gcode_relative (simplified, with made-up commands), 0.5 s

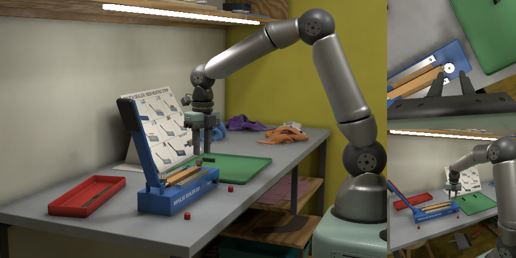R 514 30 121, 1 0 -100, -40 -92 0, 33. Camera -116 1472 452, 41 -90 -17, -91 -42 1

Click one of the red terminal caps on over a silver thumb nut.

G91 G1 X-23.1 Y-1.3 Z-10.0 A0.0 B-0.1 C20.2 S33.1
